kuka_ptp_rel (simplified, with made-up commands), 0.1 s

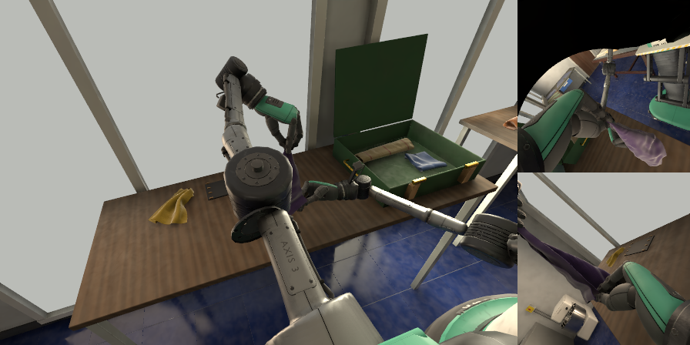R joints 42 14 -40 57 126 -57 -8, 531 63 138, -46 89 -4, 89 46 1, 0, tips 15 42 125, 22 50 126, 3 47 125, -13 47 121, -28 49 109. L joints 104 8 -87 20 138 -115 -97, 541 96 348, -10 -14 -98, 57 80 -18, 0, tips 13 -44 124, 23 -48 125, 3 -50 126, -12 -47 121, -28 -49 109. Torso joints 325. Base. Camera 56 294 700, 75 -18 -63, -29 -95 -8

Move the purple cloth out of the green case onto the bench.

; hold
